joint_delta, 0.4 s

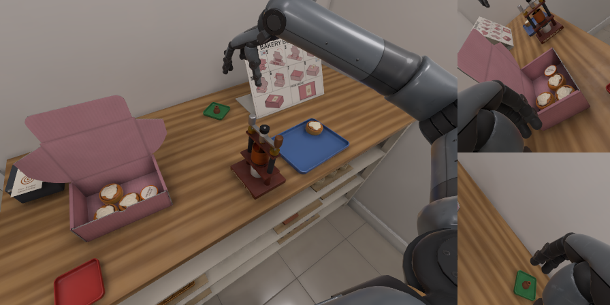R joints 61 69 -40 103 79 -69 12, 652 -220 1181, 8 -3 -100, 84 54 5, 90, tips 17 -7 124, 28 100 125, 6 100 125, -13 40 66. L joints 19 96 -16 94 129 -74 -65, 497 439 1077, 0 1 -100, -36 93 1, 32, tips 16 -22 123, 26 -71 124, 6 -70 125, -15 -71 121. Torso joints 712. Base. Head -17 47. Camera 126 -23 1466, 65 -19 -73, -29 -96 0

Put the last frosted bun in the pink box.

R464569500452487526526499t500500500i499500500m500500500r500500499 L500500500501499501500499t500500500i500500500m500500500r500500500 B500500500 E500500
